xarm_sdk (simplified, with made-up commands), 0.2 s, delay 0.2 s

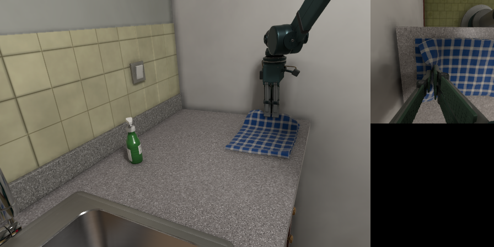R 750 -456 73, 0 0 -100, -44 90 0, 6. Camera 89 418 454, 78 -50 -36, -56 -82 -8
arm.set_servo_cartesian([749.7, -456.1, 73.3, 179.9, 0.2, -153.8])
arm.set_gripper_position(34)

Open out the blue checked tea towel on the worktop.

arm.set_servo_cartesian([727.9, -409.7, 117.8, 180.1, 0.2, -153.8])
arm.set_gripper_position(1)
